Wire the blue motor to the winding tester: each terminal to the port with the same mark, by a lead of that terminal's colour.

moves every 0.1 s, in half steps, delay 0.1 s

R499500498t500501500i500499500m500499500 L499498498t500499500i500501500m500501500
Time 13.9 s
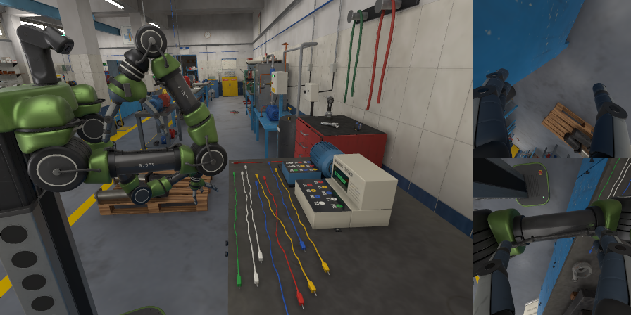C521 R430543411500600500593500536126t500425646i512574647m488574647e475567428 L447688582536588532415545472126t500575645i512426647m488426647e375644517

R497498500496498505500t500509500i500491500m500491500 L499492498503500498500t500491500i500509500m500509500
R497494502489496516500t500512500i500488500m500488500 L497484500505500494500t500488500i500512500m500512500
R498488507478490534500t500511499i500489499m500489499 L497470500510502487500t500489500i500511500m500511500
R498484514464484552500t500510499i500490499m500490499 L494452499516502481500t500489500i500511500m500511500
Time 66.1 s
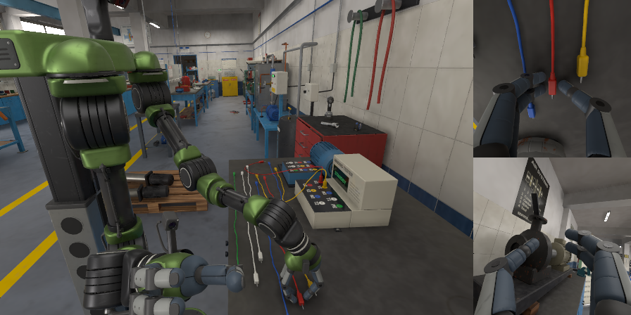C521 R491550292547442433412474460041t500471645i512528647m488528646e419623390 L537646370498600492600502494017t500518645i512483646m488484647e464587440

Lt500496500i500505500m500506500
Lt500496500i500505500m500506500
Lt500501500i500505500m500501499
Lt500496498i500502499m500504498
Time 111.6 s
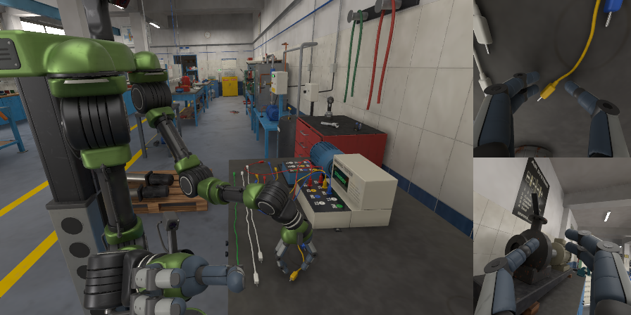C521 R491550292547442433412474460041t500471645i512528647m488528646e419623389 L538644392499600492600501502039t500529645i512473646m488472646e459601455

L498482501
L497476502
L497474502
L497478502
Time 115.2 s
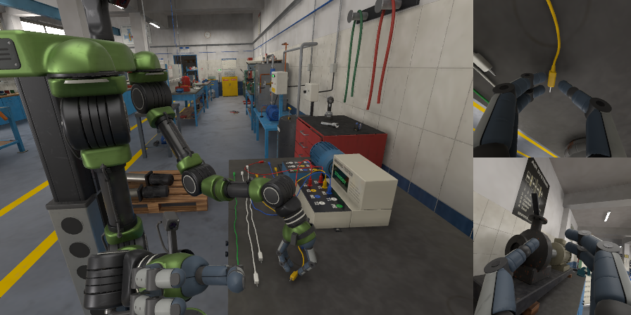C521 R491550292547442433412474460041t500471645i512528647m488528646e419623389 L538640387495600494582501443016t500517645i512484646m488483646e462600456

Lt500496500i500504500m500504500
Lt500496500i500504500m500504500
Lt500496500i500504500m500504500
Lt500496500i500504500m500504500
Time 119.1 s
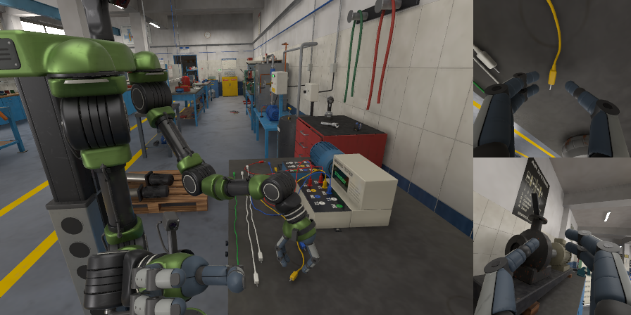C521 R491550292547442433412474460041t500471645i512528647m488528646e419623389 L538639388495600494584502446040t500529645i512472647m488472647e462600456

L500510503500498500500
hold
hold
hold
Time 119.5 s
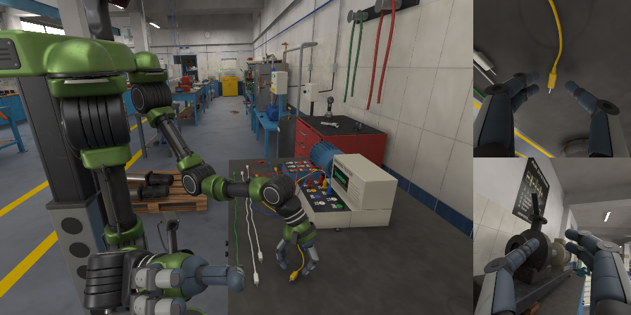C521 R491550292547442433412474460041t500471645i512528647m488528646e419623389 L538640388494600494585502447040t500529645i512472647m488472647e462600456

L497498502
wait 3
L497512500t500496500i500505500m500505500
L496524498499498498500t500495500i500506500m500506500
L494534499t500495500i500506500m500506500
L496534501t500495500i500506500m500506500
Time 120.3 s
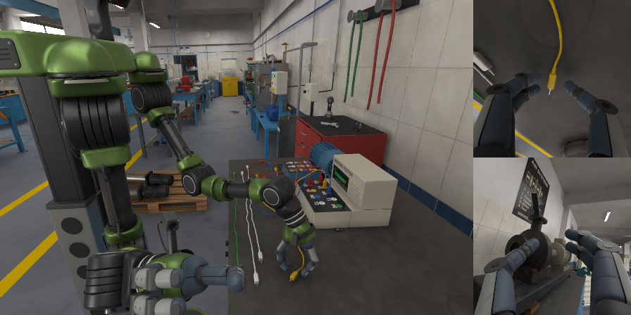C521 R491550292547442433412474460041t500471645i512528647m488528646e419623389 L538642388495600494585501447032t500525645i512476647m488476647e461601456

L497524502t500495500i500506500m500506500
Lt500495500i500506500m500506500
Lt500495500i500506500m500506500
L498504501t500495500m500506500
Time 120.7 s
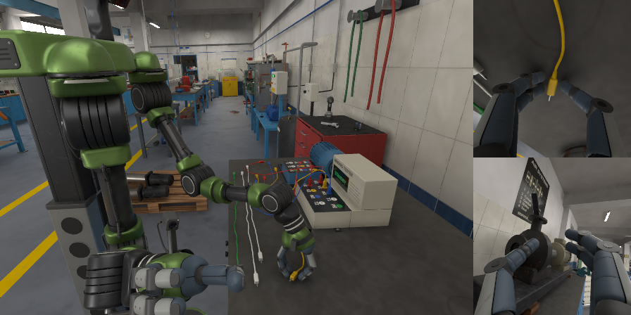C521 R491550292547442433412474460041t500471645i512528647m488528646e419623389 L537646388495600494585501448020t500520645i512482647m488483647e460601457

Lt500495500i500505500m500506500
Lt500495500i500505500m500506500
Lt500500499i500505500m500501499
Lt500501500i500505500
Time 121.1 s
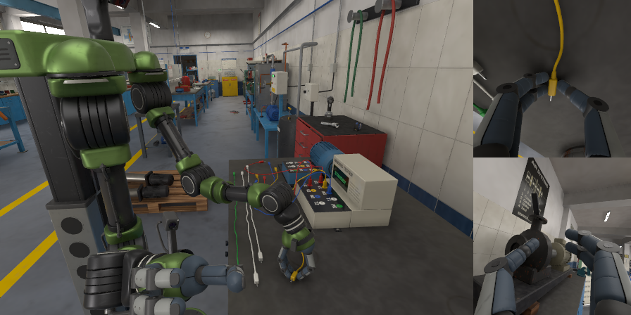C521 R491550292547442433412474460041t500471645i512528647m488528646e419623389 L538646388495600494585501448010t500515646i512487647m488488648e461601456

Lt500495498i500503499m500506498
Lt500486495i500507497m500512496
Lt500479490i500512494m500517493
Lt500479490i500514494m500518493
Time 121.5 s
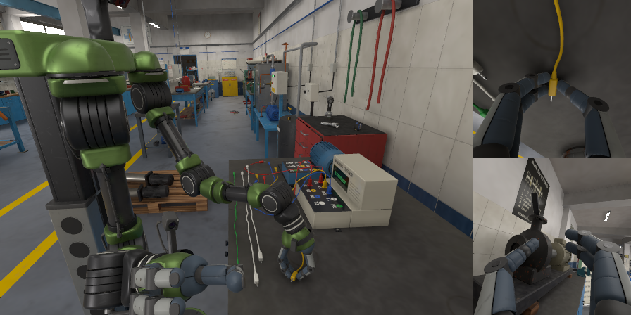C521 R491550292547442433412474460041t500471645i512528647m488528646e419623389 L538646388495600494585501448008t500514645i512488646m488489647e461601456

Li500515494m500518492
hold
hold
L498500501t500490496i500508497m500509496
Lt500499500i500501500m500501500
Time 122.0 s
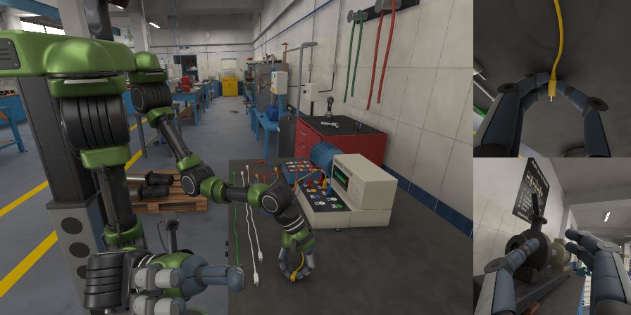C521 R491550292547442433412474460041t500471645i512528647m488528646e419623389 L538646388495600494585501448007t500513644i512488646m488489647e461601456

L498498501t500501500i500499500m500499500
L497496502t500502500i500497500m500497500
L497496502t500503500i500496500m500496500
L497494502t500507500i500492500m500490499
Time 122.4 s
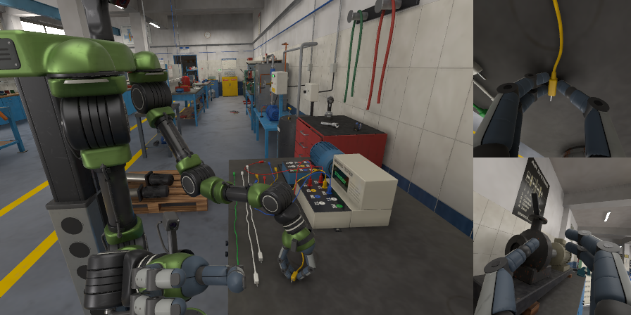C521 R491550292547442433412474460041t500471645i512528647m488528646e419623389 L538646388495600494585501448012t500516645i512486646m488486647e460602456

Lt500508500m500492499
Lt500504501i500495501
L498496501m500498500
hold
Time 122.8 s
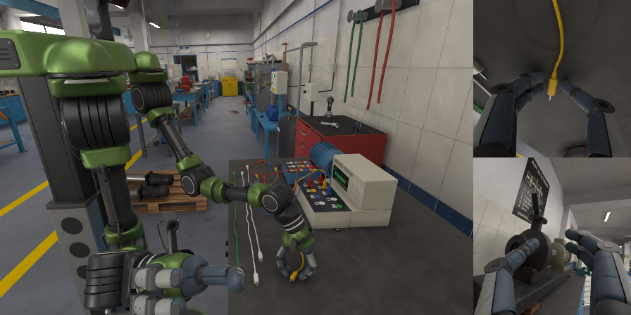C521 R491550292547442433412474460041t500471645i512528647m488528646e419623389 L538645388495600494585501448027t500522646i512479647m488478646e460602457

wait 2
L501498504492500509500
L502498506485498516500
L505500506478496524500
L505500506476496525500
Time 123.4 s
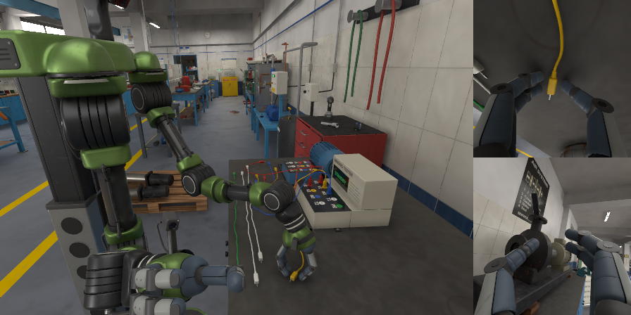C521 R491550292547442433412474460041t500471645i512528647m488528646e419623389 L538645388492599491585502448027t500522646i512479647m488478647e462601457

hold
L501500504490498510500t500501500
hold
hold
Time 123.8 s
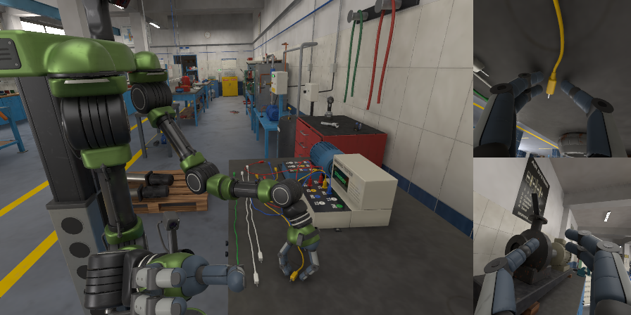C521 R491550292547442433412474460041t500471645i512528647m488528646e419623389 L538645388481596480586506449026t500522646i512479647m488478647e465600459

Lt500501500
hold
Lt500496500i500504500m500504500
Lt500495500i500505500m500505500
L497504502t500495500i500505500m500505500
